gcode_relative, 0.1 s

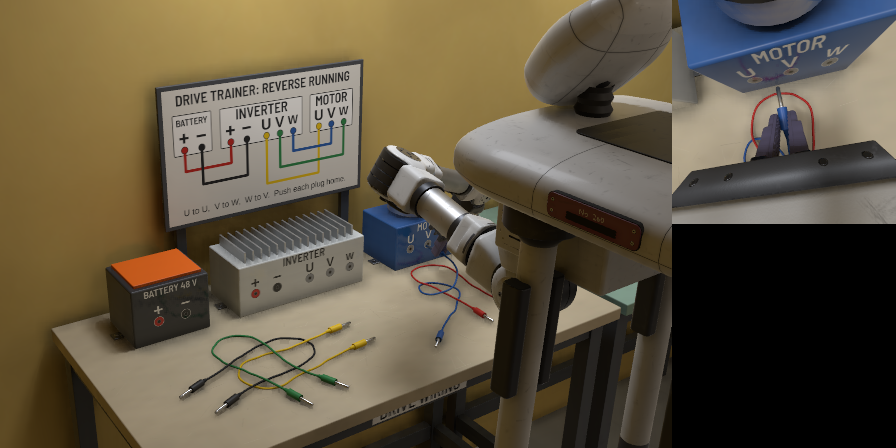R 811 -325 68, 49 -1 -87, -1 -100 0, 12. Base. Camera -596 982 942, 75 -53 -39, -58 -82 1

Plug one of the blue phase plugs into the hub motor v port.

G91 G1 X0.8 Y-0.2 Z-3.3 A0.0 B0.0 C0.0 S0.0
